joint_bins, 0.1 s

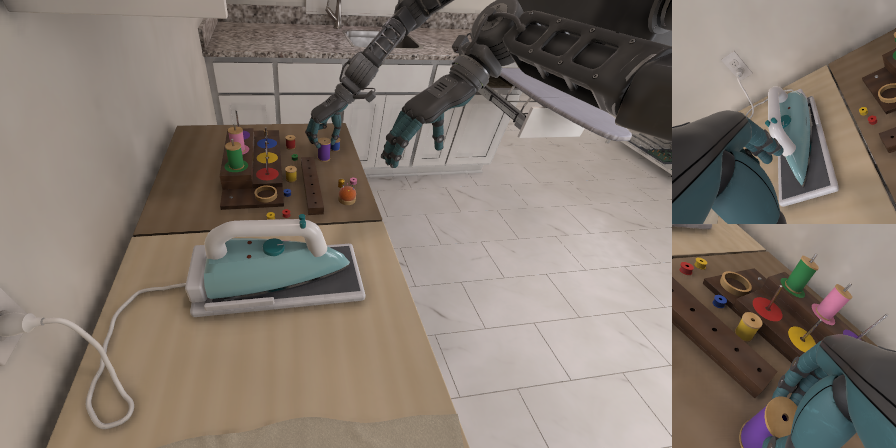R joints -21 62 -17 122 14 -50 58, 397 -342 59, 0 0 -100, 100 -9 0, 32, tips 15 24 124, 24 70 125, 6 71 125, -10 40 61. L joints 78 39 -94 136 38 -93 97, 395 60 254, 0 0 -100, -100 0 0, 96, tips 15 12 123, 21 -106 124, 4 -106 125, -13 -107 122. Torso joints 550. Base. Camera 778 494 567, -34 -65 -68, -91 42 6

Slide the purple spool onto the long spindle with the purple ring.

131 130 129 128 134 127 126 45 128 128 128 128 128 128 128 128 128 128 128 126 128 128 128 128 128 128 128 255 128 128 128 128 128 128 128 128 128 128 128 128 128 128 128 128
